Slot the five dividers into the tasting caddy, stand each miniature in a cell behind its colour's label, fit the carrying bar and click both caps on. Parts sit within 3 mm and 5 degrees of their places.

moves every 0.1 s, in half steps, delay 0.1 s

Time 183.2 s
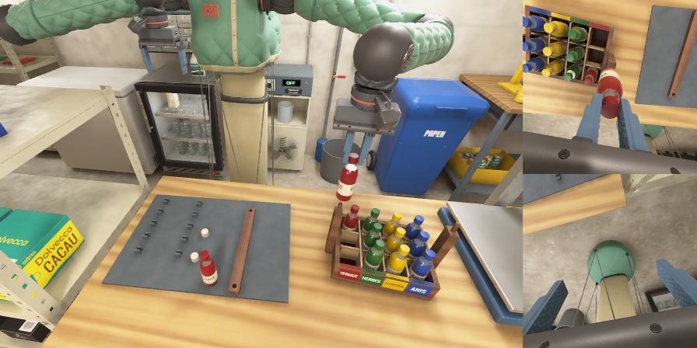C538 R423563465500600500402500518110e302530489 L553580361500600500403500525020e626535465

L544502485
L523500492
hold
hold
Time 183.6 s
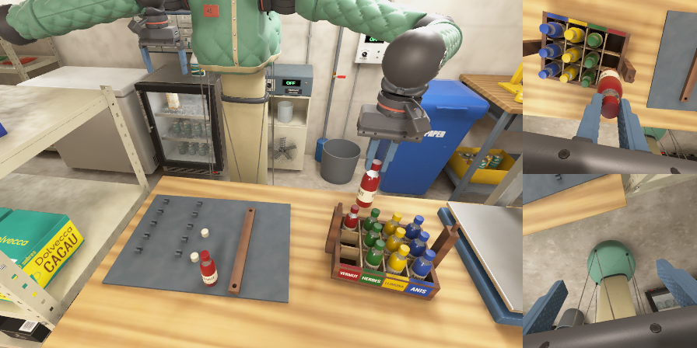C538 R423563465500600500402500518110e301530489 L560581359500600500403500525020e627535467

hold
hold
hold
L499510504
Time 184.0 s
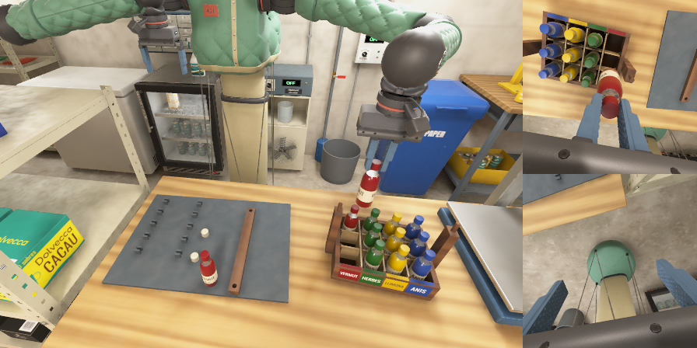C538 R423563465500600500402500518110e301530489 L560581359500600500403500525020e627535467

L499530504
L497558505
L497580505
L499594502e484532492
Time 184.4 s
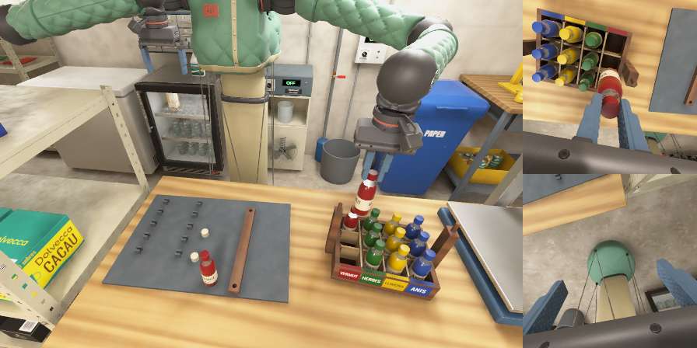C538 R423563465500600500402500518110e301530489 L560591359500600500403500525020e627538467

L499596502
L499594502
L499594502
L497586505
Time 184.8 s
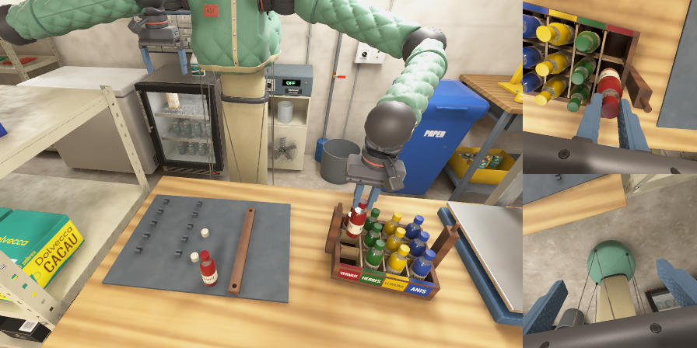C538 R423563465500600500402500518110e301530489 L560613359500600500403500525020e625544468

L497574505
L499552502
L499530502e482514486
L499510504
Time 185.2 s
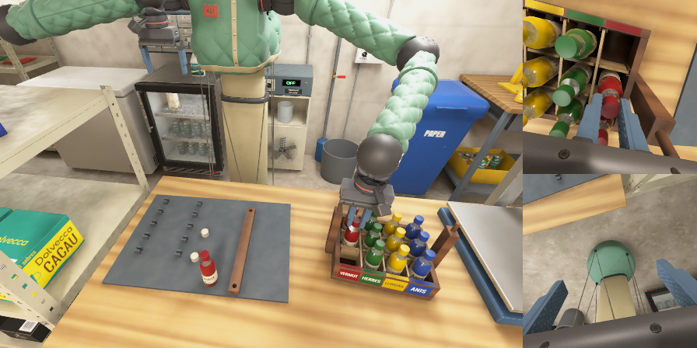C538 R423563465500600500402500518110e301530489 L560629359500600500403500525020e623551468

hold
hold
L499498502
L499498502500500500522
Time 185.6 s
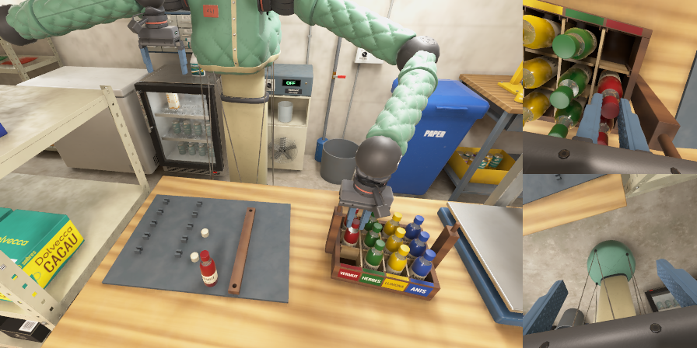C538 R423563465500600500402500518110e301530489 L560629359500600500403500525020e623551468

hold
hold
hold
L499492502
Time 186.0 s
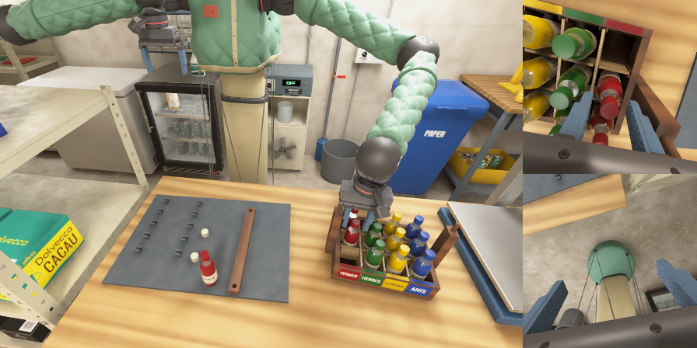C538 R423563465500600500402500518110e301530489 L560630359500600500403500525042e623551468

L499478502
L499456502
L499426502
L497402503
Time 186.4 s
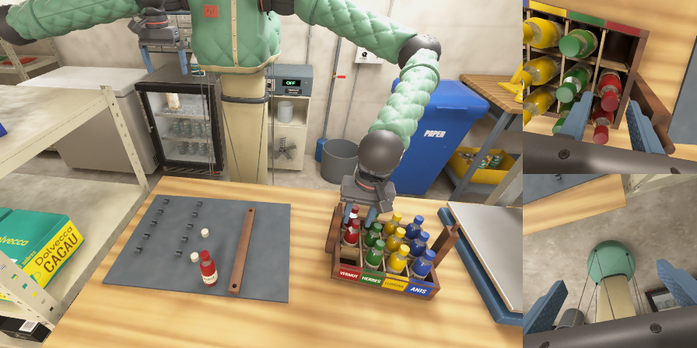C538 R423563465500600500402500518110e301530489 L560624359500600500403500525042e624549468

L486400501
L470406497
L439440488e457494451
L411470480
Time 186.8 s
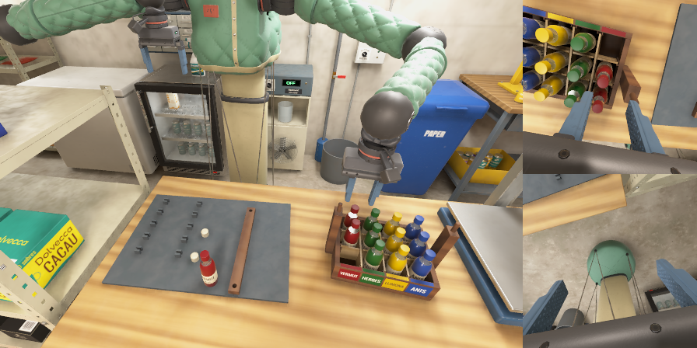C538 R423562465500600500402500518110e301530489 L556604358500600499403500525042e624544467

L392490478
L390500479
L394508480
L393514480e415522438
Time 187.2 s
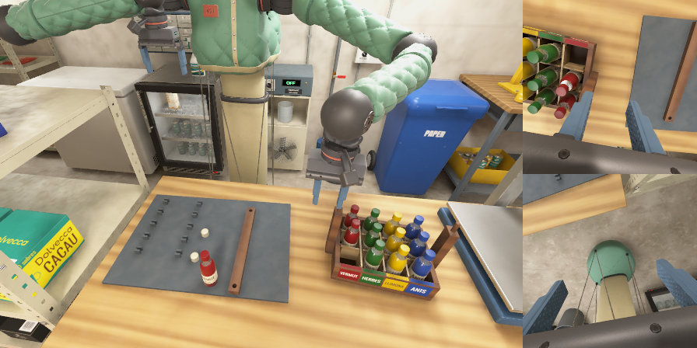C538 R422563465500600500402500518110e301530489 L533603353500600500403500525042e613546456

L397518481
L397520481
L394524480
L394524480
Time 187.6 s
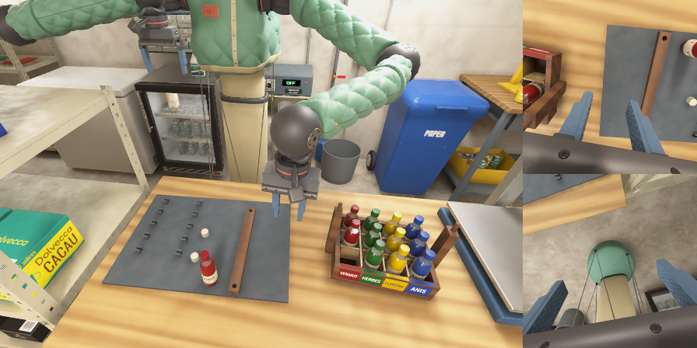C538 R423562465500600500402500518110e302530489 L508609347500600500403500525042e593552443

L394526480e396520451
L396526479e394516453
L396522479e391516458
L396524479e386518461
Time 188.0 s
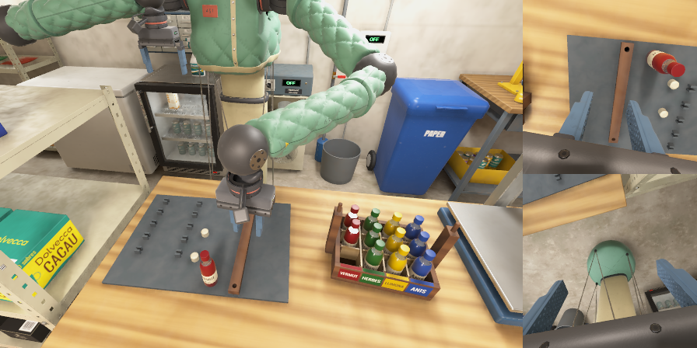C538 R422563465500600500402500518110e302530489 L486615342500600500403500525042e574555434

L401524480e387516467
L414526484e395514474
L438520490
L464512494
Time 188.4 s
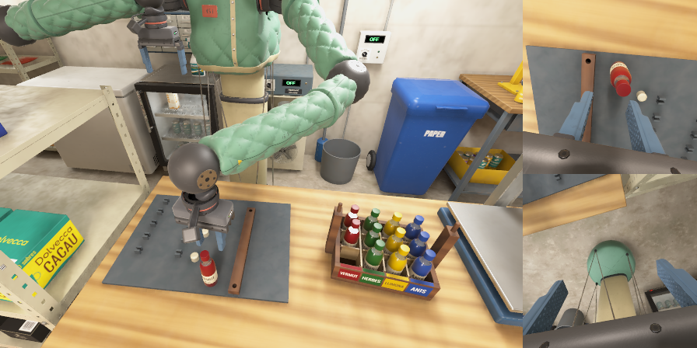C538 R422563465500600500402500518110e302529489 L468620338500600500403500525042e559557430

L485504499
hold
hold
hold
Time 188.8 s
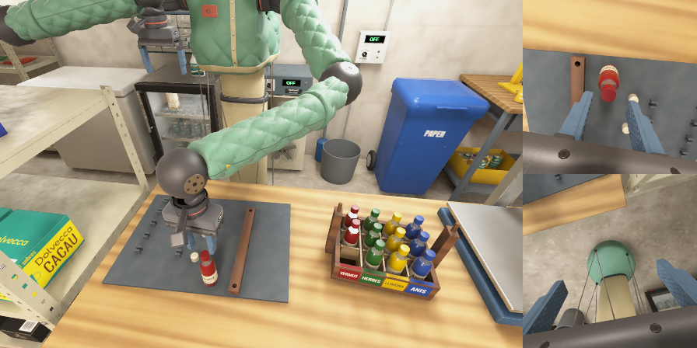C538 R422563465500600500402500518110e302529489 L465622337500600500403500525042e554558429

hold
L504498501
hold
hold
L503496503
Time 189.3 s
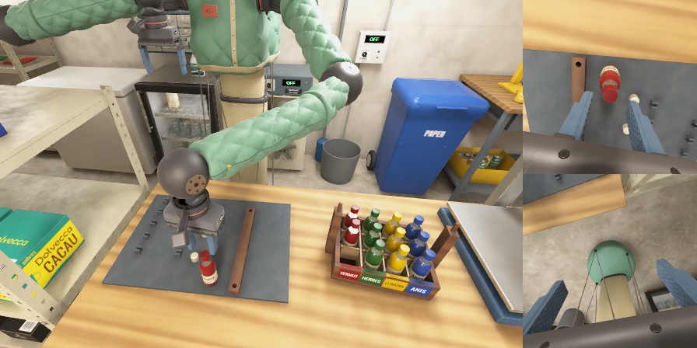C538 R422563465500600500402500518110e302529489 L465622337500600500403500525042e555558429

hold
L502498501
L502512501
L500530502
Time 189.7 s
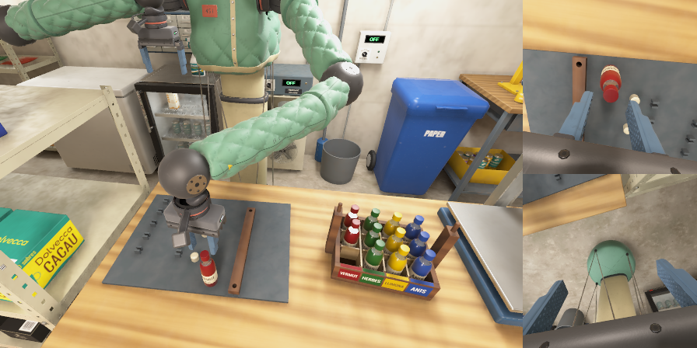C538 R422563465500600500402500518110e302529489 L466622337500600500403500525042e555558429

L500540502
L500536502
L501522504
hold
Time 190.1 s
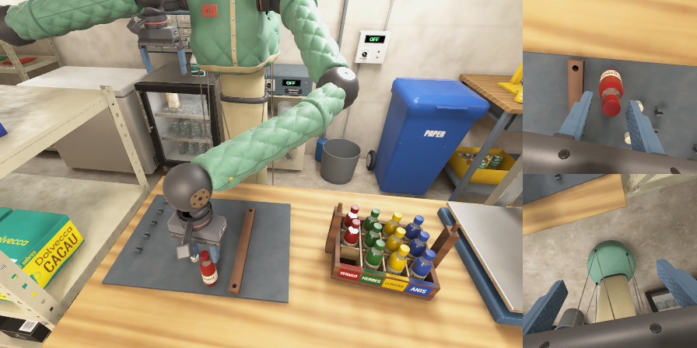C538 R422563465500600500402500518110e302529489 L466631337500600500403500525042e553562430

hold
hold
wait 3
L500498502
hold
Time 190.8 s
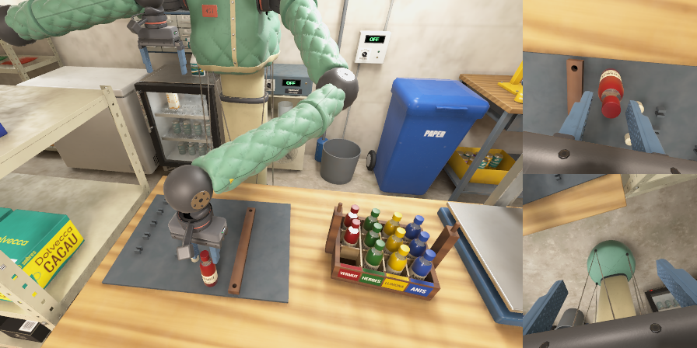C538 R422563465500600500402500518110e302529489 L466631337500600500403500525042e553562430

L500496502
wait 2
L501496504500500500460
L501498504500500500460
L500498502500500500460
L500496502500500500461
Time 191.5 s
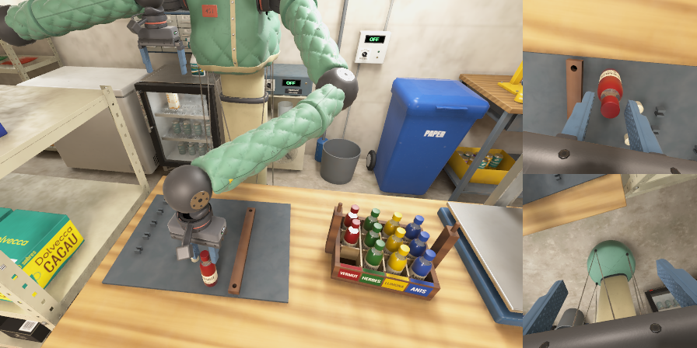C538 R422563465500600500402500518110e302529489 L465631337500600500403500525020e553562430

hold
hold
L502490501
L502476501
L505454503
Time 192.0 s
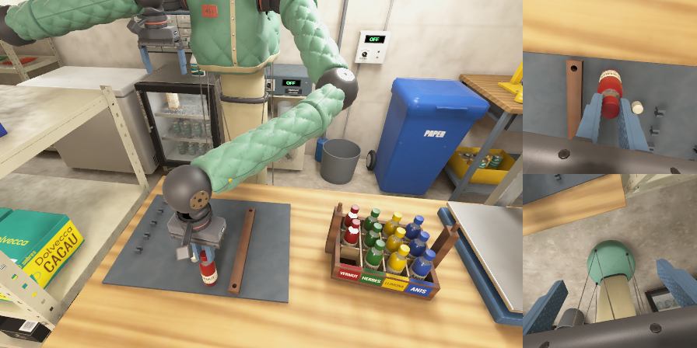C538 R422563465500600500402500518110e302529489 L465630337500600500403500525020e553562430

L511426502e494468485
L524416496
L556428487
L585454486
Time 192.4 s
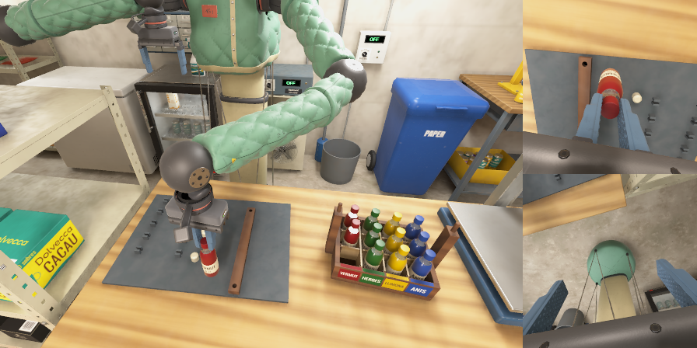C538 R422563465500600500402500518110e302529489 L471615336500600500403501525020e559555429

L601468484
L604474488e541484509
L609476491e546484512
L604474496e544486512
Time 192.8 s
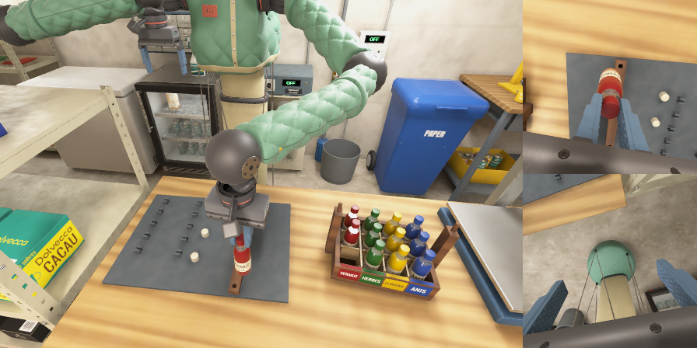C538 R422563465500600500402500518110e302529489 L491610333500600500403500525020e570552432

L603476502e545490516
L604472506e548488519
L604474512e548488521
L601476517e549488523
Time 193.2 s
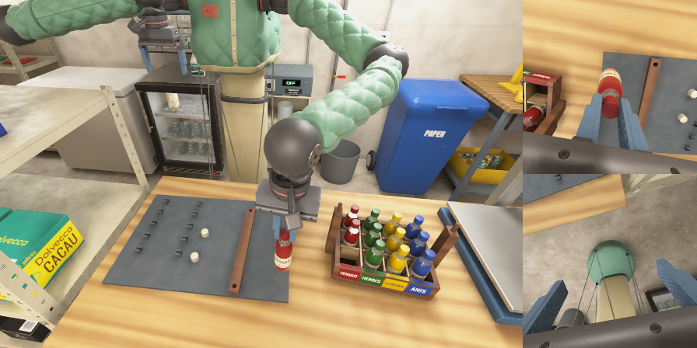C538 R423563465500600500402500518110e302529489 L514605333500600500403500525020e585549437

L600476521e547490524
L601474525e550488529
L600472532
L595474535
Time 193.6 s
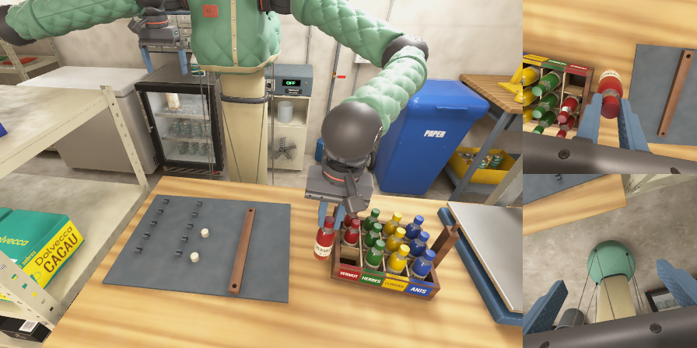C538 R423563465500600500402500518110e302529489 L536601338500600500403500525020e601545446

L585478535
L572480534
L549484525
L528488516
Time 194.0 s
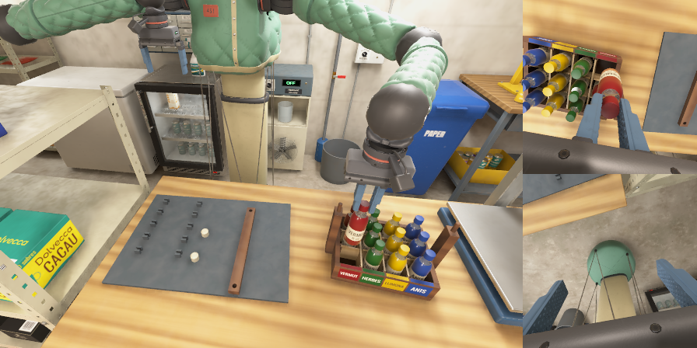C538 R423562465500600500402500518110e301530489 L554597345500600500403500525020e614542456

L510492508
hold
hold
hold
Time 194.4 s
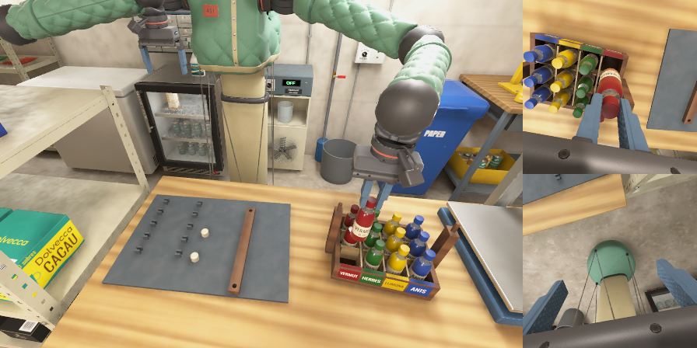C538 R423563465500600500402500518110e301530489 L557596346500600500403500525020e617542458

hold
hold
L497494505
hold
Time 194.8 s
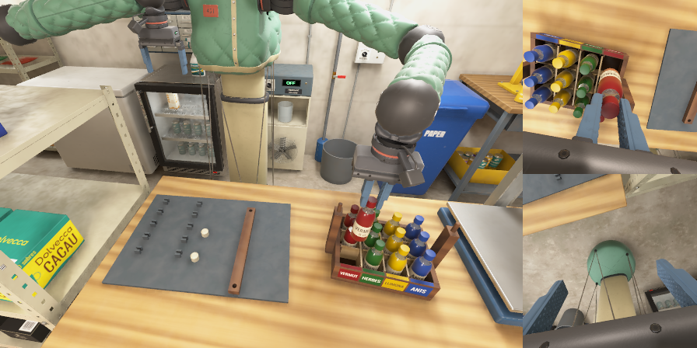C538 R423563465500600500402500518110e302530489 L557596346500600500403500525020e617542458

hold
L497508503
L497524503
L499552502e481520488
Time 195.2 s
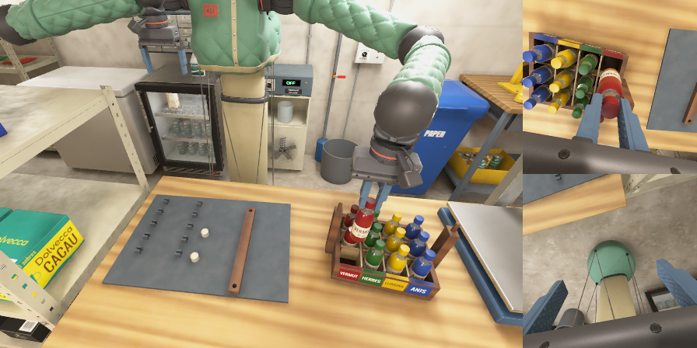C538 R423563465500600500402500518110e301530489 L556599346500600500403500525020e617543458

L499572502e479524489
L499584502
L499584502
L499580504
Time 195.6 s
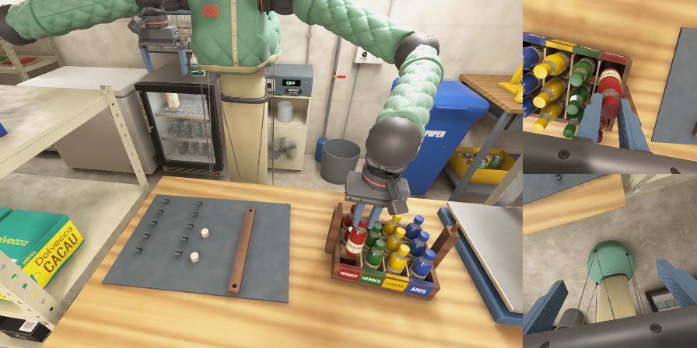C538 R423563465500600500402500518110e302530489 L556615346500600500403500525020e616546459

L499564504
L499544504
L497524503
L497508503
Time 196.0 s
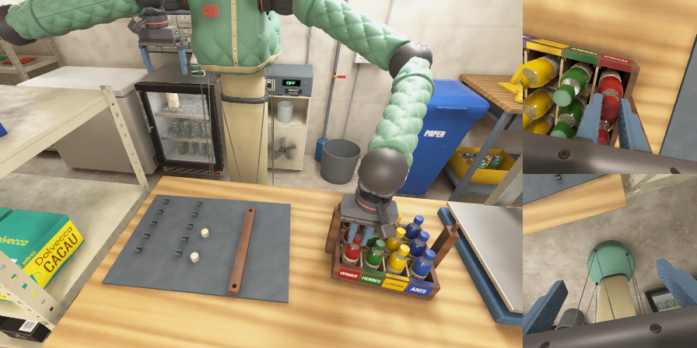C538 R423563465500600500402500518110e301530489 L557628346500600500403500525020e613553459

hold
hold
L499496502500500500528
hold
L499496502
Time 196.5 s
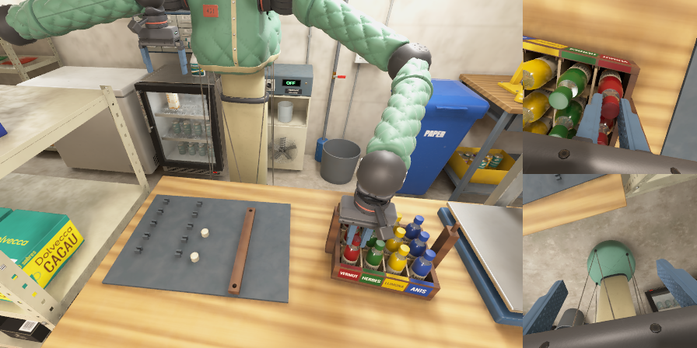C538 R423563465500600500402500518110e302530489 L556629346500600500403500525020e613553459

hold
hold
hold
L499486502
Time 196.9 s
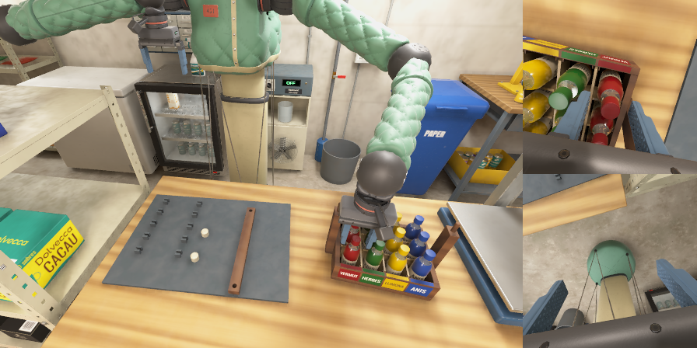C538 R423563465500600500402500518110e302530489 L556630346500600500403500525048e613553459

L499468502
L497440503
L491416506e494476483
L468422512500498500500e490478482
